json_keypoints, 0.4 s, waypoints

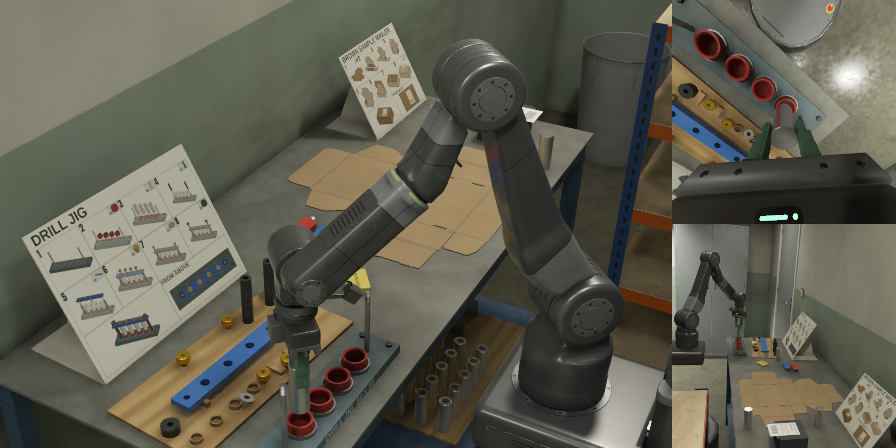R 417 264 141, 0 0 -100, -71 70 0, 33. Base. Camera -214 1256 1147, 42 -74 -53, -87 -49 0
{"arm": {"points": [417.1, 264.2, 260.6, 436.0, 245.3, 140.6, 398.1, 283.0, 140.5]}, "base": [0.0, 0.0, 0.000]}

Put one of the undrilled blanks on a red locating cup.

{"arm": {"points": [415.0, 268.6, 250.3, 429.1, 255.0, 130.3, 400.9, 283.1, 130.4]}, "base": [0.1, 0.1, 0.000]}
